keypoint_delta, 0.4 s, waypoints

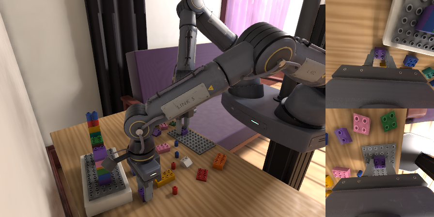R 80 429 708, -1 100 0, 79 1 62, 31. L -57 433 387, 0 100 0, -54 0 84, 31. Base. Camera 455, -1 42 91, 100 1 0

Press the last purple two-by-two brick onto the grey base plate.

R500501500492499494507499506 L501492501516499474483499525 B500500500
